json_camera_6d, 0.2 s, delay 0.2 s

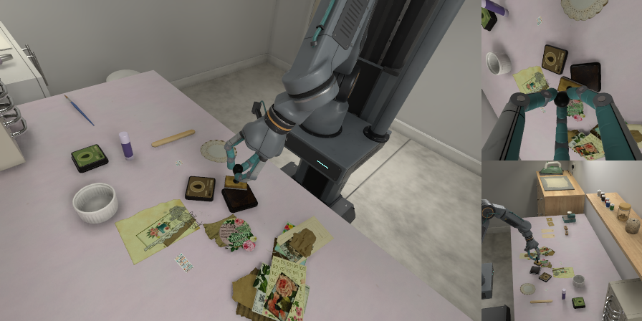R -6 19 622, -51 61 61, 82 55 13, 18, tips 0 -16 146, 15 9 146, -15 9 146. Camera 570, 9 -71 -69
{"arm": {"position": [-0.006, 0.019, 0.622], "rotation": [0.258, -0.569, 0.781, 0.824, 0.552, 0.130], "gripper": 0.018, "thumb": [0.000, -0.016, 0.146], "index": [0.015, 0.009, 0.146], "middle": [-0.015, 0.009, 0.146]}}

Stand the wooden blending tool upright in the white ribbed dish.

{"arm": {"position": [-0.107, 0.014, 0.596], "rotation": [0.202, -0.583, 0.787, 0.837, 0.520, 0.171], "gripper": 0.003, "thumb": [0.000, -0.005, 0.141], "index": [0.001, 0.001, 0.138], "middle": [-0.002, 0.001, 0.138]}}
